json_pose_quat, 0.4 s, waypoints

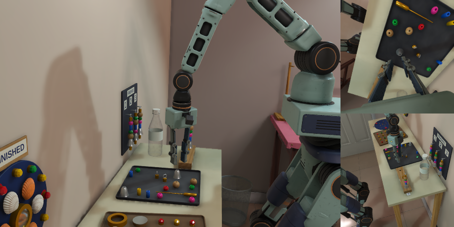R 463 59 72, 2 -6 -100, 75 66 -3, 31. Base. Camera 341 1151 499, 14 -96 -24, -99 -15 4
{"arm": {"position": [0.463, 0.059, 0.072], "rotation": [0.020, 0.412, 0.911, -0.024], "gripper": 0.031}, "base": [0.000, 0.000, 0.000]}

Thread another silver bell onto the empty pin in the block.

{"arm": {"position": [0.464, 0.078, 0.063], "rotation": [-0.002, 0.382, 0.924, 0.002]}}
